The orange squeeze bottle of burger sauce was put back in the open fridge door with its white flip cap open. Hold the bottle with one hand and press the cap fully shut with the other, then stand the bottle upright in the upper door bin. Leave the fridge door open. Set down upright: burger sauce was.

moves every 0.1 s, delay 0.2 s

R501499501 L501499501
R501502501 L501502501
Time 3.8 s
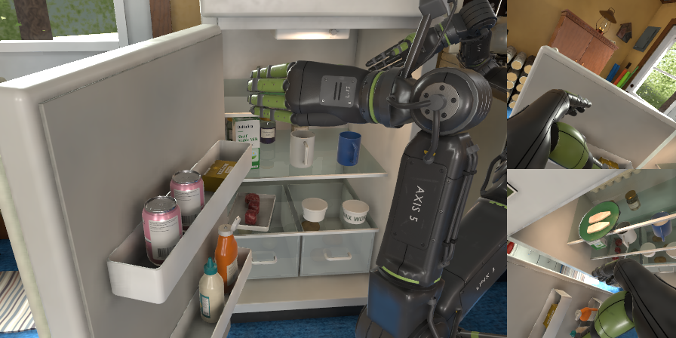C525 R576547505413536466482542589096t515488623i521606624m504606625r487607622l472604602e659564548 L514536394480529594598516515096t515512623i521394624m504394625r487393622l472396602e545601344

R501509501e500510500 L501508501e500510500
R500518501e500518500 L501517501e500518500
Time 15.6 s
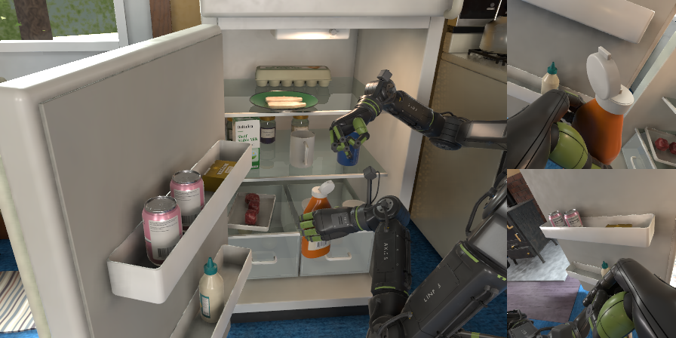C525 R556601476503563422400501497000t521544580i517548625m506543574r490541566l477539560e642609538 L544646484482558580598501522070t514502625i520418625m504415625r487417622l473420609e564652383

R501509494 L508497500e499500499
hold
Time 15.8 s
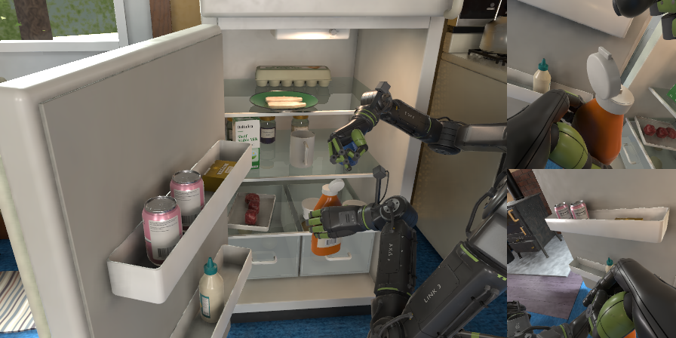C525 R556606473505564423400500494000t521544580i517548625m506543574r490541566l477539560e642611537 L549645485488558581599500515070t514502625i520418625m504415625r487417622l473420609e564652382

hold
hold
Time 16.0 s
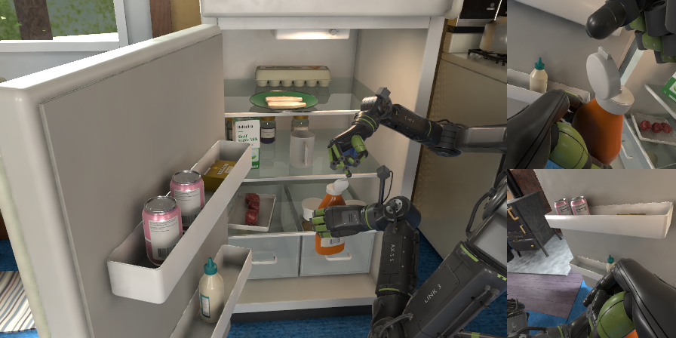C525 R556608472505564423400500494000t521544580i517548625m506543574r490541566l477539560e642612536 L550645485489558581599500513070t514502625i520418625m504415625r487417622l473420609e564652382

hold
R501498500
R502497500 L501497500
hold
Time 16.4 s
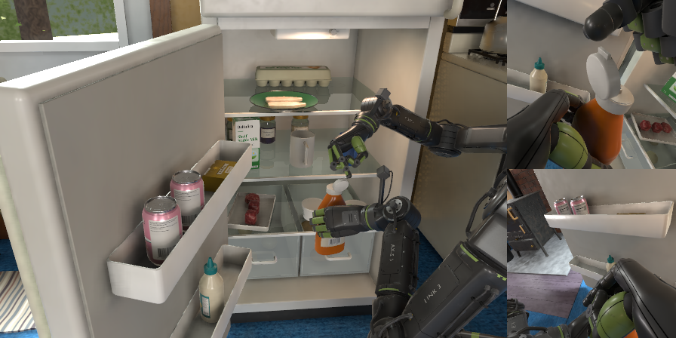C525 R556608472505564423400500494000t521544580i517548625m506543574r490541566l477539560e642612537 L550645485489558581599500513070t514502625i520418625m504415625r487417622l473420609e564652382

hold
hold
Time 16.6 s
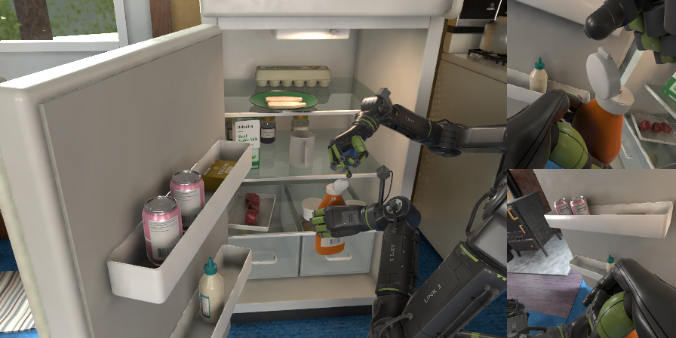C525 R556607472505564423400500494000t521544580i517548625m506543574r490541566l477539560e642611537 L550645485489558581599500513070t514502625i520418625m504415625r487417622l473420609e564652383

R504509497
R506518497 Lt501470500m500511498
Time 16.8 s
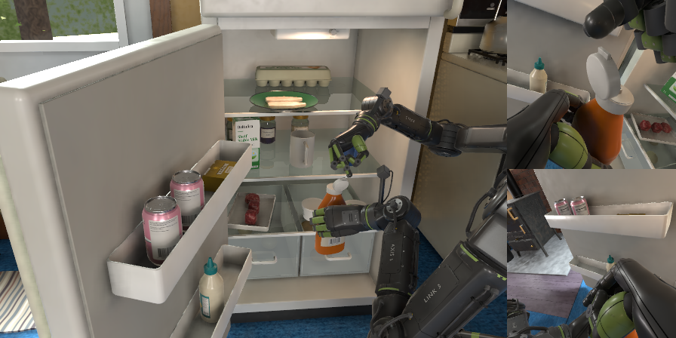C525 R556607472505564423400500494000t521544580i517548625m506543574r490541566l477539560e642611537 L550645485489558581599500513070t514502625i520418625m504415625r487417622l473420609e564652383

R503517506
R497510516
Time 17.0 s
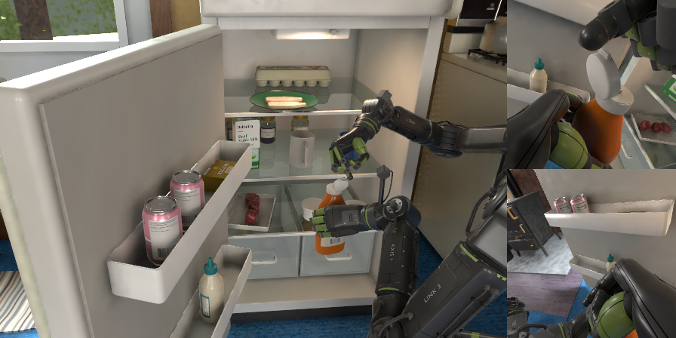C525 R557610471505564423400501494000t521544580i517548625m506543574r490541566l477539560e643612537 L550645485489558581599500513070t514502625i520418625m504415625r487417622l473420609e564652383

R492504523
R490502526
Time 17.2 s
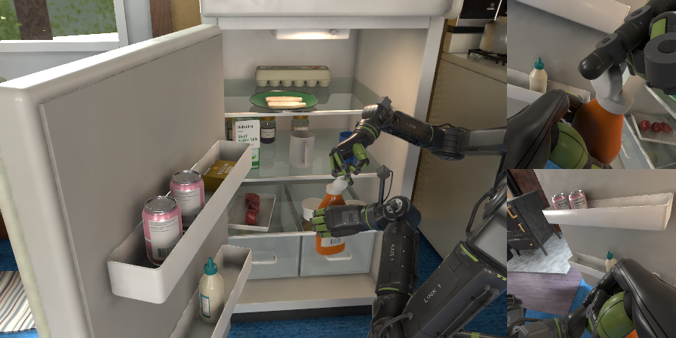C525 R557613473505564423400500494000t521544580i517547624m506543574r490541566l477539560e645615536 L550645485489558581599500513070t514501625i520418625m503415625r487417622l473420609e564652383

R491503523
R493503518
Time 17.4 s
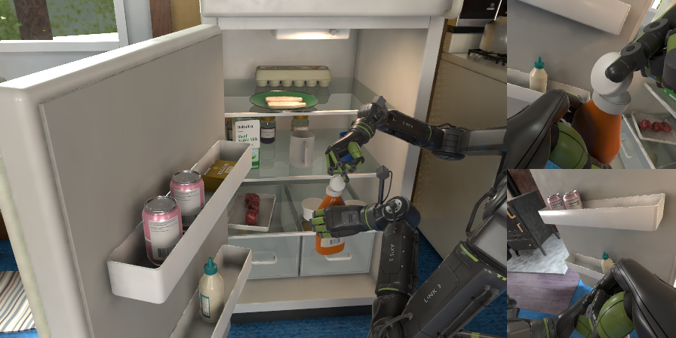C525 R554615481505564423400501494000t521544580i517547624m506543574r490541566l477539560e645614537 L550645485489558581599500513070t514502625i520418625m503415625r487417622l473420609e564652382

R496503510
hold
